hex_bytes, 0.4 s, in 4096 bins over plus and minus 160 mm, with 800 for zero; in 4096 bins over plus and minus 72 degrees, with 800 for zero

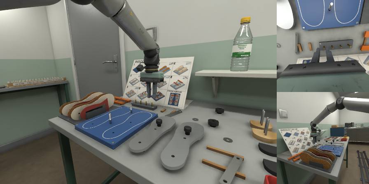R 63 163 632, -1 100 -1, -80 0 60, 20. Base. Camera 222, -1 22 98, 100 3 0

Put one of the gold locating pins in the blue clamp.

7B98309B3800800800D1F800800800
